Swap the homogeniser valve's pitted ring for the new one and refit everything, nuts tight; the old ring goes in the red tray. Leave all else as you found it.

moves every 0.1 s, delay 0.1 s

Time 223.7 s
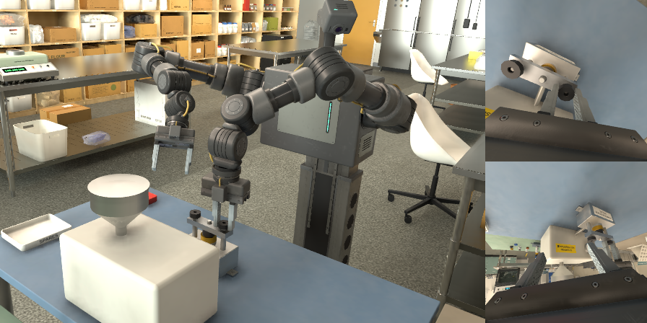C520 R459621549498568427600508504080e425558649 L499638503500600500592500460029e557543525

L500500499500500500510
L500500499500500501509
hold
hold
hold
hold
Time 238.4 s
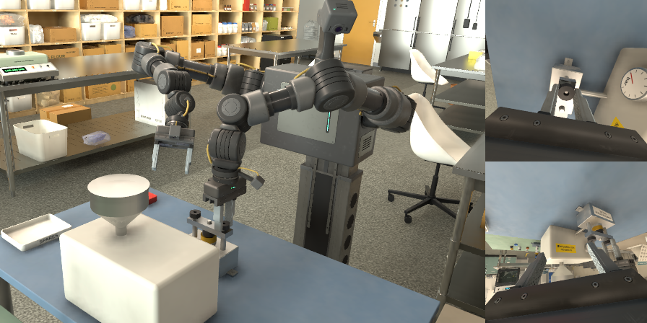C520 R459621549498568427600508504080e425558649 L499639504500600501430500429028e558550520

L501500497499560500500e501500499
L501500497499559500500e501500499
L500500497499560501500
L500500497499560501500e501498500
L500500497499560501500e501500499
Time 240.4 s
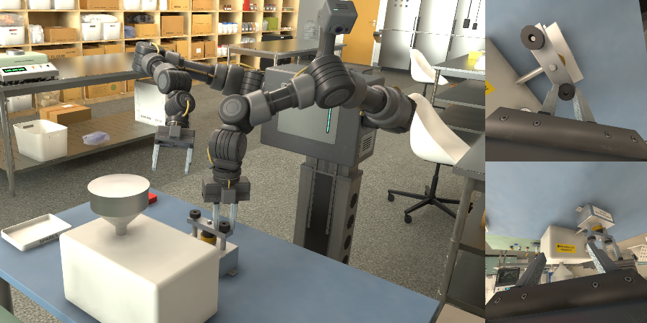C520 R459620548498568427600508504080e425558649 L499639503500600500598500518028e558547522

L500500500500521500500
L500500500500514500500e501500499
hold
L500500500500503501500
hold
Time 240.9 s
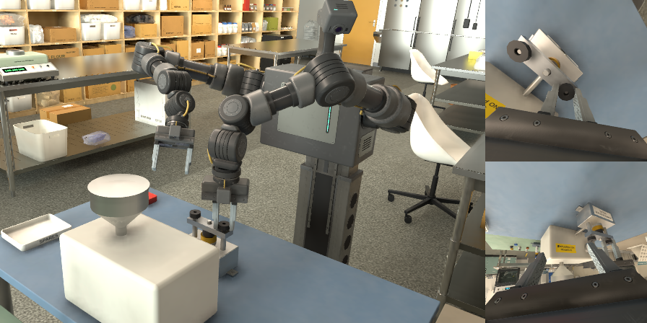C520 R459621548498568427600508504080e425558649 L499639503500600500600500492028e557547522

hold
hold
L500500500500502500518
hold
hold
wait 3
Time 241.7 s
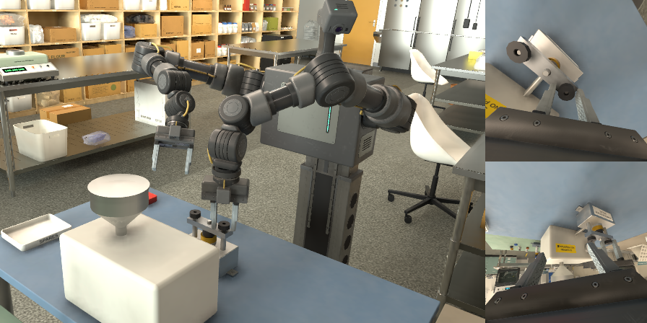C520 R459621548498568427600508504080e425558649 L499639503500600500600500490045e557547522

L500495500
L500486500
L504476499499499502534
L509469498498498506500
L518472495498496511500
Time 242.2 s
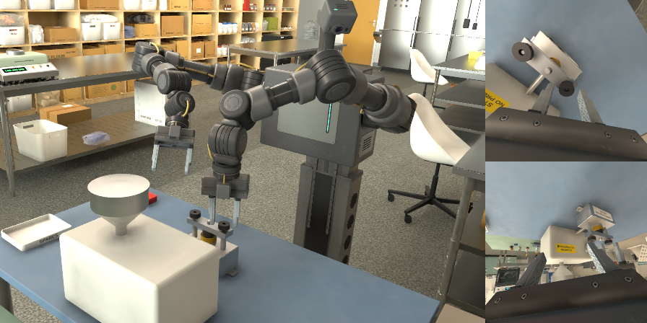C520 R459621548498568427600508504080e425558649 L499635503499600500599501490046e559543523

L525482493498494516500
L530491491497493518500
L530494491497493519500
L529494492496494520500
L528494493496494520500
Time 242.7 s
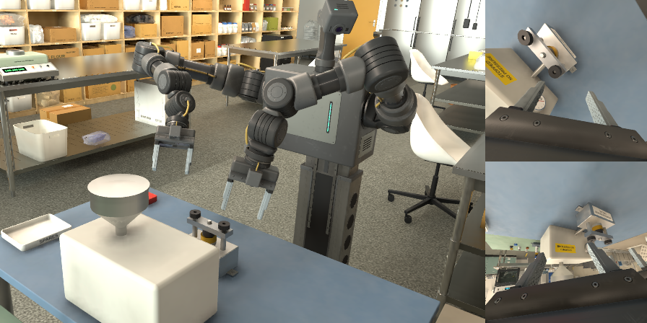C520 R459621548498568427600508505080e425558649 L511626499474596493597526498080e586534508

L529494493496493520500
L530493492497493519500
L530493492497494519500
L530493491497494519500
L527495493497494516500e557529489
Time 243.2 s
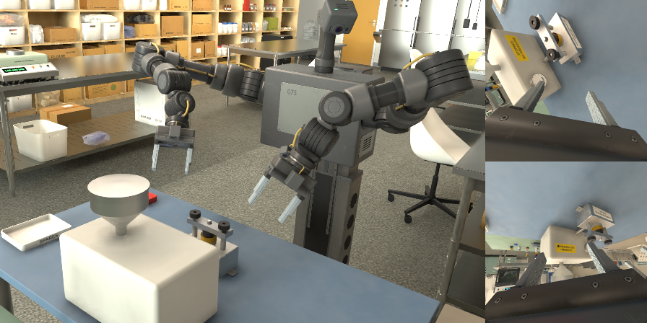C520 R459621548498568427600508504080e425558649 L525623496445582483582556506080e618538498

L522496494498495513500
L515497496498497509500
L508498497499498506500
L503499499
hold
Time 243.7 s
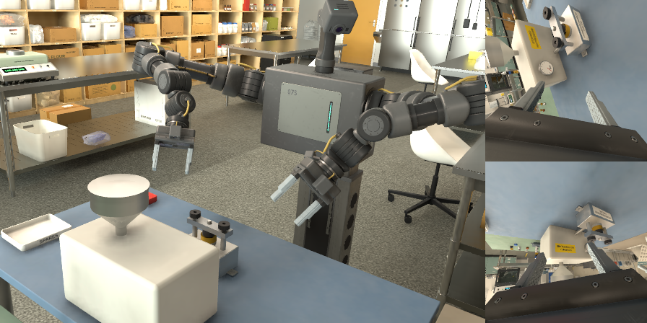C520 R459620548498568427600508504080e425558649 L535621493431568475568572509080e639549495

hold
hold
hold
hold
hold
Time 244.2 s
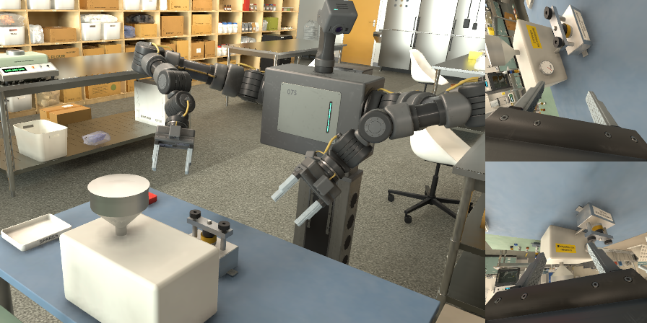C520 R459621548498568427600508504080e425558649 L535621493431568475568573509080e639550495

hold
hold
hold
hold
hold
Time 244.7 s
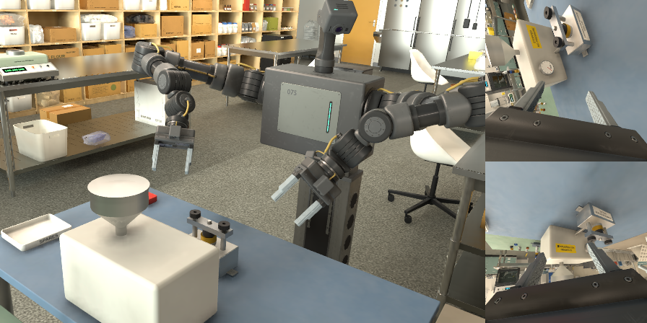C520 R459621548498568427600508504080e425558649 L535621493431568475568573509080e639549495

done
